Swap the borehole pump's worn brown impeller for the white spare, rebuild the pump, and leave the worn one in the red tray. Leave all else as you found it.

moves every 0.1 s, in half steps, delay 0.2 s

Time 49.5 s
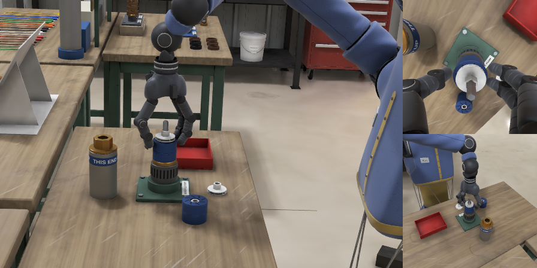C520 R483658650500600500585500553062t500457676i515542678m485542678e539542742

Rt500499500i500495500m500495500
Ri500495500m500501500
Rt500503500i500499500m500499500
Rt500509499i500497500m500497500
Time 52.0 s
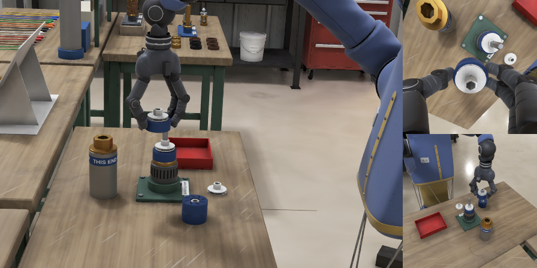C520 R477641627501600501585499553053t500462676i515537678m485539678e541537717

R489578434
R489586442
R491590452
R493594460
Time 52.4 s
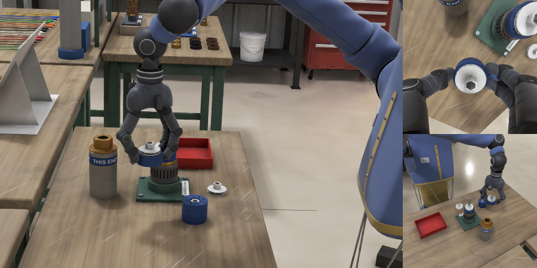C520 R474659613501600501585499553053t500462676i515537678m485539678e535548704

R495596470
R496590480
R500570490
R502550496e486530498
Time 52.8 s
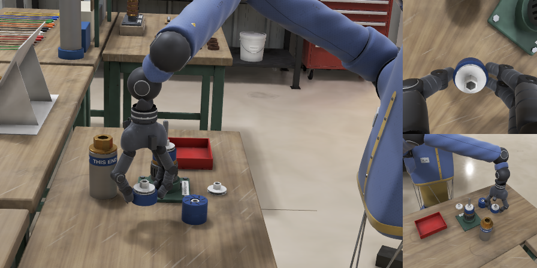C520 R473680605501600501585499553053t500462676i515537678m485539678e528561697

R502532500
R502520502
R502508500
hold
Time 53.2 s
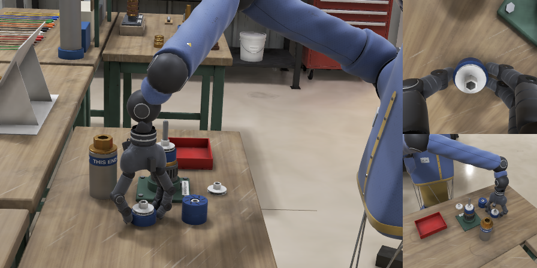C520 R473688605500600500585500553053t500462676i515537678m485539678e526566697

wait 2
Rt500506499i500495499m500494499
R502498500t500499500i500499500m500499500
Rt500499500i500502500m500502500
R500496498t500498500i500503500m500503500
R500484498t500497500i500504500m500504500
R502466500t500492500i500509500m500508500
R504442500i500507500m500506500
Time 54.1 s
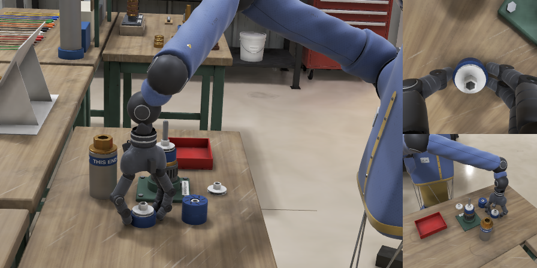C520 R473688605500600500585500553058t500459677i515539678m485541678e526565697

R502422500t500495500m500503500
R502406506
R504396510
R508394522
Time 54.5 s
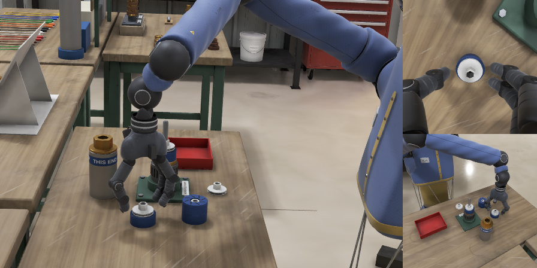C520 R473675605500600500585500553071t500452677i515546678m485547678e530557698

R511396534
R513400548e535440535
R515406558e535442545
R519416572e531448561
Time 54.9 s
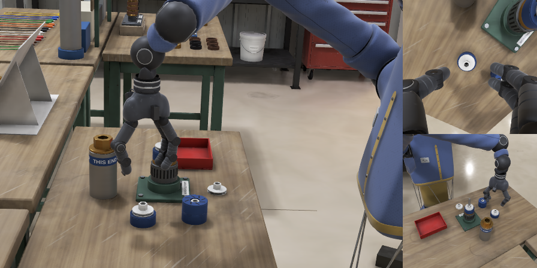C520 R474652611500600500585500553071t500452677i515546678m485546678e538543704

R520432582e529456571
R522452594
R524480598
R522518594
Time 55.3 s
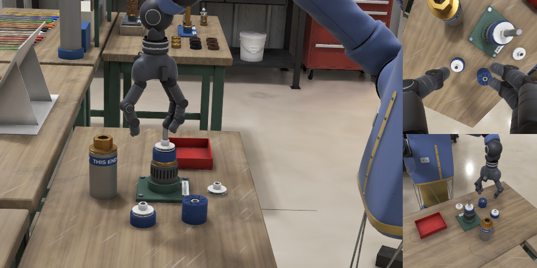C520 R478636628499600500585501553072t500452677i515546678m485546678e545533721

R518554580
R513584552
R507596528e467546533
R506592510e468546515
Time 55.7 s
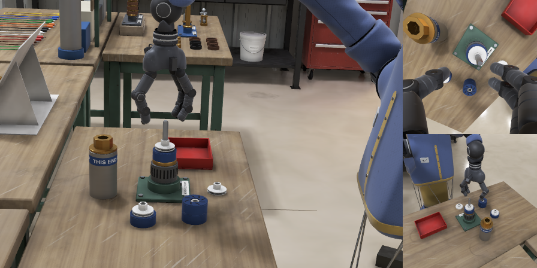C520 R482642647499600499585501553072t500452677i515546678m485546678e543536740

R504576502t500504500i500496500m500496500e470542507
R502552498t500505500i500495500m500495500e476532504
R502532498t500505500i500495500m500495500e484522502
R502514498t500505500i500495500m500495500
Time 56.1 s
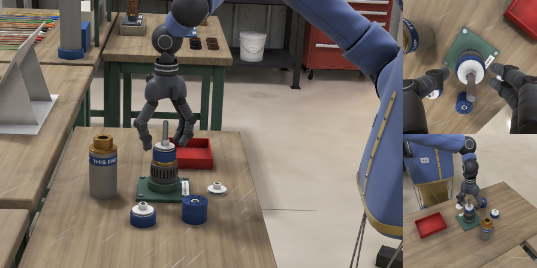C520 R483661650500600500585500553069t500454677i515545678m485545678e537544742

Rt500505500i500495500m500495500
Rt500505500i500495500m500495500
Rt500505500i500495500m500495500
R502494498t500499500i500499500m500501500
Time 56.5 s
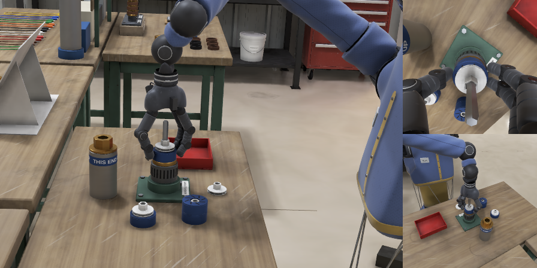C520 R483665650500600500585500553057t500460677i515539678m485539678e536546742

R502484498t500505499i500497499m500497499
R502468498t500509498i500494499m500493499
R502454498t500514497i500491498m500490498
R502442498
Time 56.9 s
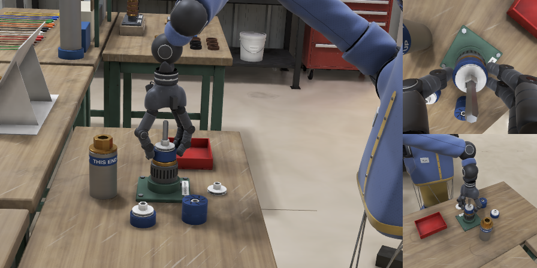C520 R483663650500600500585500553055t500460677i515537678m485539678e537544742

R502438498i500490498m500490498
R502440498
R502438498e522470490
R502438498e524470490
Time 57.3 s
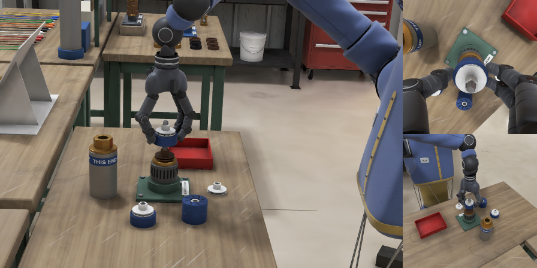C520 R483651650500600500585500553053t500462676i515537678m485538678e542538742

R500440500e520474490
R496444506e518478494
R479460530e514486506
R463482555e506498520
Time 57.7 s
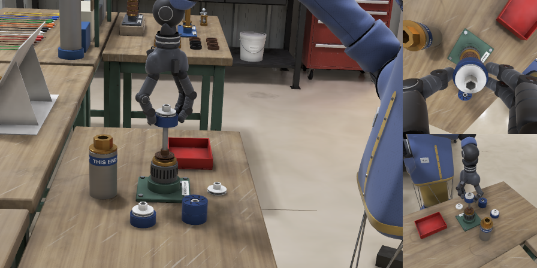C520 R482638650500600500585500553053t500462676i515537678m485538678e547531740

R451508573e495512532
R449532577e485524538
R449556575e477536538
R455570567e473542535
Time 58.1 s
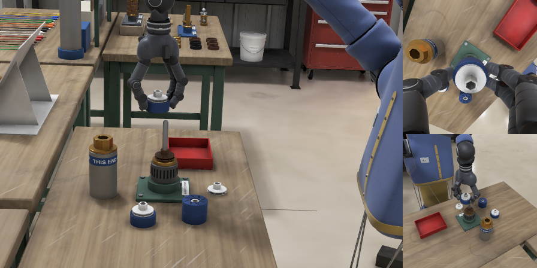C520 R474636663500600500585500553053t500462676i515537678m485538678e547533747

R465582555e469548531
R471590545e467554529
R477598536e466558525
R481600528e464560521
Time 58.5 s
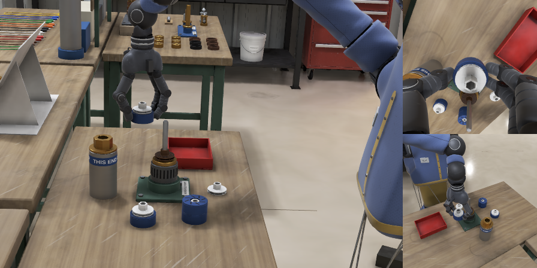C520 R464653677501600500585500553053t500462676i515537678m485538678e541543754

R488602518e464560515
R494598512e466560511
R498580504e472550507
R500558500e480538506
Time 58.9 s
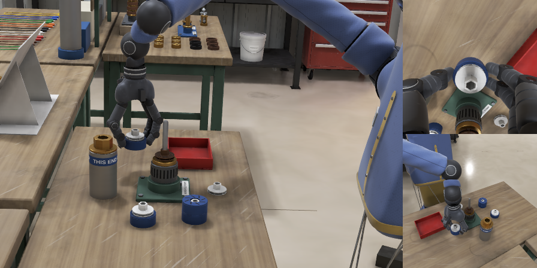C520 R460676683501600500585499553053t500462676i515537678m485538678e534555758

R502536498
R502522500
R502508500
R502500498
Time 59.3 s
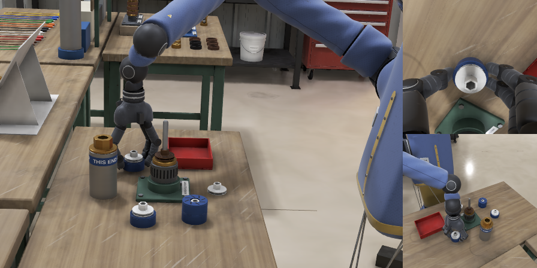C520 R460688684500600500585500553053t500462676i515537678m485538678e531560758

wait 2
Rt500506499i500495499m500495499
R502498498t500499500i500499500m500499500
Rt500498500i500502500m500501500
R500496498t500498500i500503500m500503500
R500484498t500497500i500504500m500504500
R502468498t500493500i500508500m500508500
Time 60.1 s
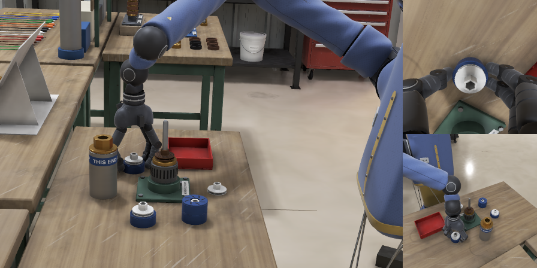C520 R460689684500600500585500553057t500459676i515538678m485539678e531560758

R502444498m500506500
R504426498m500504500
R506412490
R512404480t500504500i500496500m500496500e526452482
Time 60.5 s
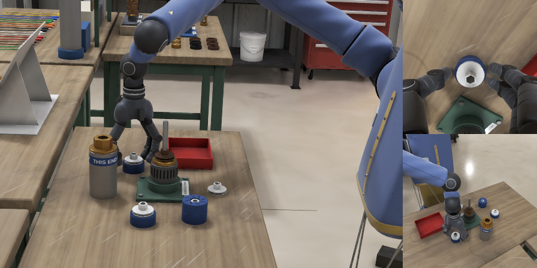C520 R460680684500600500585500553070t500453676i515545678m485546678e534555759

R521404466t500512500i500488500m500488500e526448475
R531406455t500512500e525452470
R539414443t500512500i500488500m500488500e521458466
R541422435t500512500i500488500m500488500e519464462
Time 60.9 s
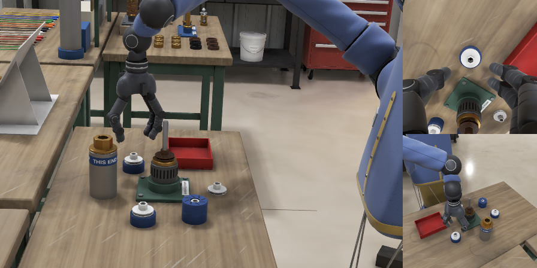C520 R463660679500600500585500553058t500459677i515539678m485540678e541543755

R545428431t500512500i500488500m500488500e517466460
R549434425t500501500i500499500m500499500e515470458
R549446423t500504499i500497499m500497499e513474458
R549460425t500503500i500497500m500497500
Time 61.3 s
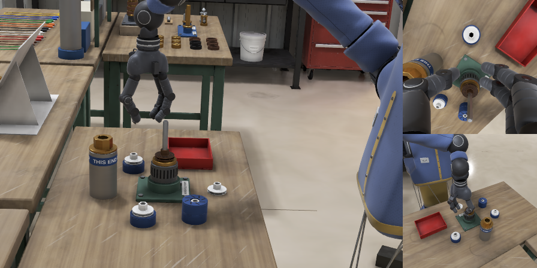C520 R472644665499600500585500553030t500474677i515526678m485526678e546535747

R539484439t500504500i500497500m500498500
R527510459t500506498i500495499m500495499
R514540480t500501500i500498500m500498500
R506562494t500502500
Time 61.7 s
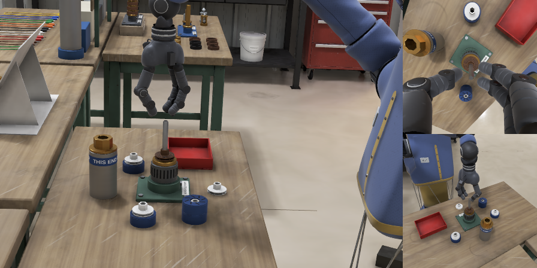C520 R481638651499600501585500553026t500476676i515524678m485525678e546532740

R502574498t500505499i500496499m500496499
R500572498t500500501i500499500m500500501
R502556498t500498501m500499501
R502536498e486520502
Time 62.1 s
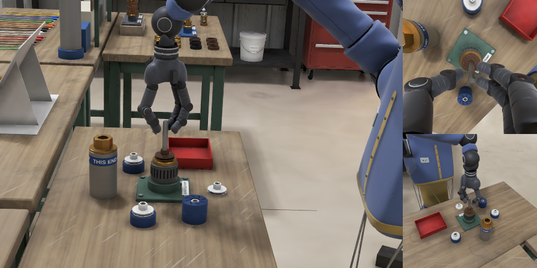C520 R482652649500600500585500553018t500480675i515520677m485521677e540540741

R502516498i500501501
hold
hold
R502504498
